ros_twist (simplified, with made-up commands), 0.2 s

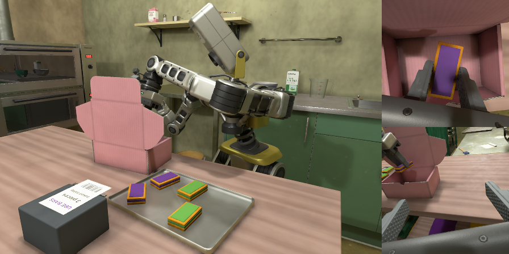R 324 -385 1027, 78 61 -15, 62 -78 7, 110. L 473 -39 979, 42 -1 -91, 14 -99 8, 35. Base. Camera 854 703 1201, -62 -74 -27, -77 64 1

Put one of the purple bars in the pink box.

right_twist: {linear: {x: 0.000, y: 0.000, z: 0.000}, angular: {x: 0.00, y: 0.00, z: 0.00}}
right_gripper: {position: 0.110}
left_twist: {linear: {x: 0.109, y: -0.135, z: -0.014}, angular: {x: 0.15, y: 0.10, z: 0.66}}
left_gripper: {position: 0.034}
cmd_vel: {linear: {x: 0.000, y: 0.000}, angular: {z: 0.00}}
